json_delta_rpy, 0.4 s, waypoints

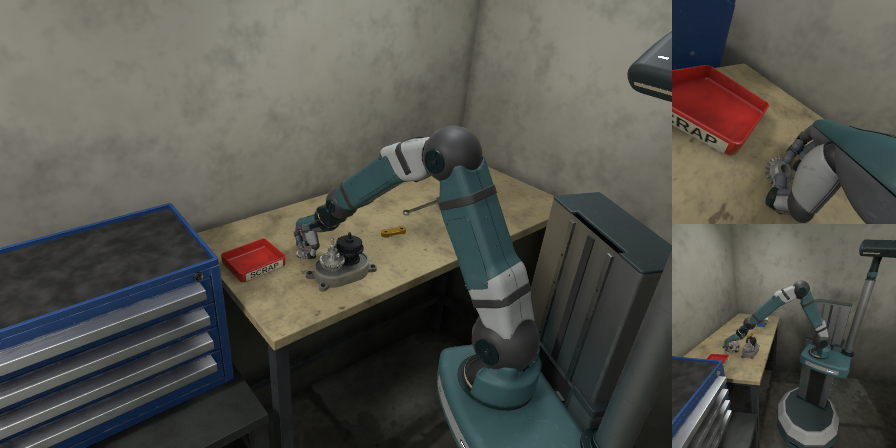R 362 -495 4, 14 2 -99, 33 -94 3, 7, tips 17 30 106, 18 61 107, 6 43 72. Base. Camera 484 622 759, -16 -85 -51, -98 18 1

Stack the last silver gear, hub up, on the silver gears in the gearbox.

{"arm": {"position": {"x": 0.0, "y": 0.0, "z": 10.2}, "grip": 0.00, "thumb": {"thumb_x": 1.1, "thumb_y": 7.7, "thumb_z": -2.4}, "index": {"index_x": 1.5, "index_y": -7.3, "index_z": -2.9}, "middle": {"middle_x": 0.0, "middle_y": 0.0, "middle_z": -4.0}}}
